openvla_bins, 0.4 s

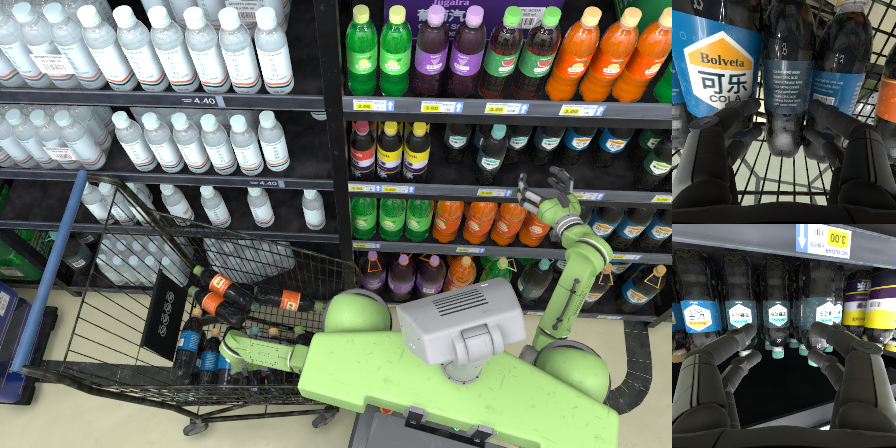R 498 -110 1436, -20 -71 68, -97 23 -6, 60, tips 18 -38 146, 18 38 147, -18 37 147, -18 -37 146. L -268 463 1866, 6 47 88, 99 -11 0, 53, tips 18 35 147, 18 -34 147, -18 -34 147, -18 34 146. Base. Camera 2432, -5 -46 -88

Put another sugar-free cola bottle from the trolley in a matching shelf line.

130 129 128 128 128 128 121 128 128 128 128 128 128 128 128 128 128 128 128 130 133 137 128 128 128 112 128 128 128 128 127 128 128 128 128 128 128 128 128 128 128
